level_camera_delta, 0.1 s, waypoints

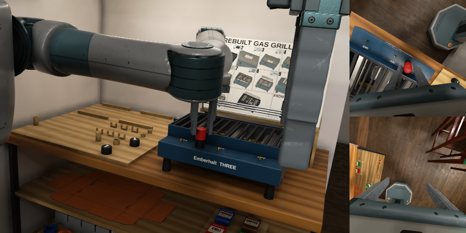R 133 107 350, 0 100 0, -30 0 -96, 128. L 103 315 979, 1 100 1, -97 1 -23, 38. Base. Camera 468, 2 27 96, 100 -8 0

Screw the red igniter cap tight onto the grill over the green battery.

R500500500500500500500 L500500501500444500500 B500500499
